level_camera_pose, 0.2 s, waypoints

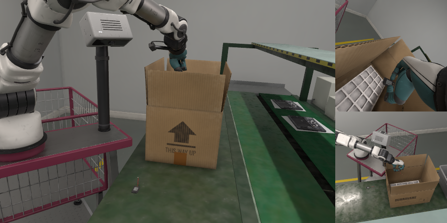R 54 183 979, 26 96 8, -2 -8 100, 10, tips 17 26 106, 19 57 108, 6 45 65, -10 42 57. Camera 496, 1 31 95, 100 -5 0
R514546495526596508498492600010t500500500i500500500m500500500r500500500

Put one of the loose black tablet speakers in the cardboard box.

R518558500522597501504499600006t500502499i501495498
